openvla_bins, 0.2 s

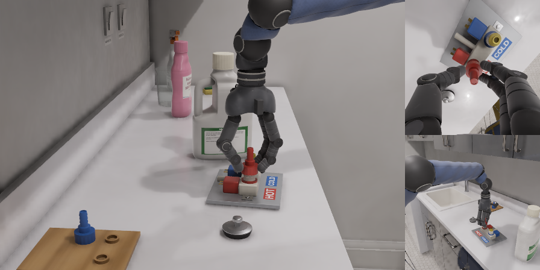R 103 61 1113, 0 95 30, 95 -10 31, 27, tips 0 -25 176, 15 25 178, -15 24 178. Base. Camera 469, 0 -96 -29

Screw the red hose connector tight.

128 128 129 128 197 149 21 128 128 128 128 128 128 128 128 128 128 128 128
